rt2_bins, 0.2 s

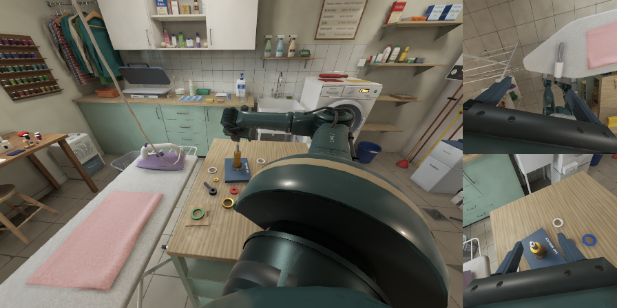R 381 -662 227, 14 -70 -70, -98 -20 1, 70. L 436 322 427, 0 0 -100, 0 -100 0, 110. Base. Head -58 33. Camera 76 -75 565, 44 -71 -55, -85 -53 0

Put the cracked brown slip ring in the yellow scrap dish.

0 136 147 106 128 128 128 94 128 128 128 128 128 128 0 128 128 128 128 128
